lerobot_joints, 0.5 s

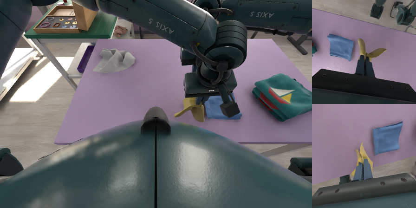R joints 97 34 -97 102 -79 95 68, 417 -142 977, -15 -11 -98, 0 -99 11, 3. L joints 112 -8 -105 100 -82 65 -74, 326 -140 976, 16 -12 -98, 1 99 -12, 3. Torso joints 395. Base. Head 0 57. Camera 99 0 1309, 54 0 -84, 0 -100 0
{"right_j1.pos": 97.5, "right_j2.pos": 34.3, "right_j3.pos": -97.5, "right_j4.pos": 102.3, "right_j5.pos": -79.1, "right_j6.pos": 94.9, "right_j7.pos": 67.8, "right_grip.pos": 2, "left_j1.pos": 112.2, "left_j2.pos": -8.1, "left_j3.pos": -105.1, "left_j4.pos": 100.4, "left_j5.pos": -81.6, "left_j6.pos": 64.6, "left_j7.pos": -73.5, "left_grip.pos": 3, "t1.pos": 395.4, "forward.pos": 0.0, "left.pos": 0.0, "turn_left.pos": 0.0, "pan.pos": -0.1, "tilt.pos": 57.3}

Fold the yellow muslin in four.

{"right_j1.pos": 96.0, "right_j2.pos": 26.3, "right_j3.pos": -95.0, "right_j4.pos": 97.7, "right_j5.pos": -76.3, "right_j6.pos": 89.5, "right_j7.pos": 70.5, "right_grip.pos": 2, "left_j1.pos": 115.1, "left_j2.pos": -0.4, "left_j3.pos": -107.1, "left_j4.pos": 109.2, "left_j5.pos": -79.2, "left_j6.pos": 69.2, "left_j7.pos": -75.6, "left_grip.pos": 2, "t1.pos": 395.5, "forward.pos": 0.0, "left.pos": 0.0, "turn_left.pos": 0.0, "pan.pos": -0.1, "tilt.pos": 57.2}
